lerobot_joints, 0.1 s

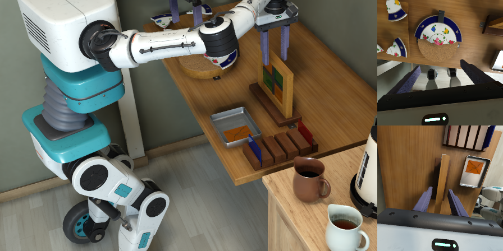R joints 110 53 -104 79 101 -94 -49, 521 -371 180, 0 0 -100, -96 27 0, 50. L joints 96 8 -81 86 -84 100 -101, 435 -21 183, 0 0 -100, 0 -100 0, 128. Torso joints 304. Base. Camera -470 -1482 1131, 40 67 -63, 82 -57 -9
{"right_j1.pos": 110.1, "right_j2.pos": 53.1, "right_j3.pos": -104.2, "right_j4.pos": 79.0, "right_j5.pos": 101.1, "right_j6.pos": -94.2, "right_j7.pos": -49.3, "right_grip.pos": 39, "left_j1.pos": 96.3, "left_j2.pos": 7.9, "left_j3.pos": -80.9, "left_j4.pos": 85.7, "left_j5.pos": -84.4, "left_j6.pos": 100.3, "left_j7.pos": -101.2, "left_grip.pos": 100, "t1.pos": 303.8, "forward.pos": 0.0, "left.pos": 0.0, "turn_left.pos": 0.0}

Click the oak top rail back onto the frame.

{"right_j1.pos": 112.7, "right_j2.pos": 52.5, "right_j3.pos": -102.4, "right_j4.pos": 78.1, "right_j5.pos": 102.0, "right_j6.pos": -98.4, "right_j7.pos": -49.1, "right_grip.pos": 39, "left_j1.pos": 96.4, "left_j2.pos": 7.9, "left_j3.pos": -80.9, "left_j4.pos": 85.7, "left_j5.pos": -84.4, "left_j6.pos": 100.3, "left_j7.pos": -101.1, "left_grip.pos": 100, "t1.pos": 303.8, "forward.pos": 0.0, "left.pos": 0.0, "turn_left.pos": 0.0}
